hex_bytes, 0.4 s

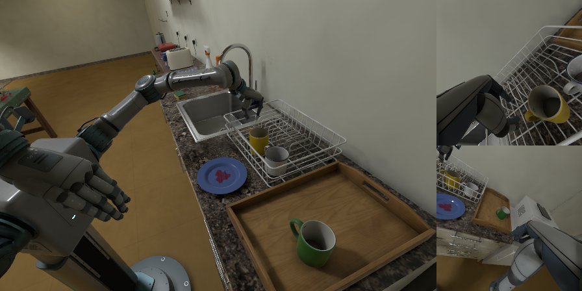R -257 279 228, 0 100 1, 100 0 -7, 93, tips 15 -10 122, 21 103 119, 4 105 123, -13 105 119, -28 101 98. L 99 418 735, -4 99 11, -92 1 -39, 16, tips 15 -23 122, 15 -72 123, 7 -36 87, -9 -31 79, -18 -32 70. Camera 593, -7 61 79, 99 11 0

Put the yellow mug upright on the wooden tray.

80080080080080080000080080080080080080080080080080080080080080080080A800870800800800D32800800800800800800800800800800800800800800800
